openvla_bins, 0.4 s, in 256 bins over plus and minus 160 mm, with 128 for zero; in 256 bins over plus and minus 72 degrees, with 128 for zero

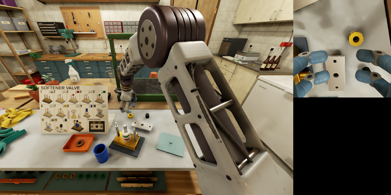R -114 78 699, 0 84 53, 33 -50 80, 41, tips 18 -28 131, 18 29 131, -18 28 130, -18 -28 131. Camera 551, 0 -84 -54

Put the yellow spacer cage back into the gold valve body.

127 158 180 128 128 128 84 128 128 128 128 128 128 128 128 128 128 128 128
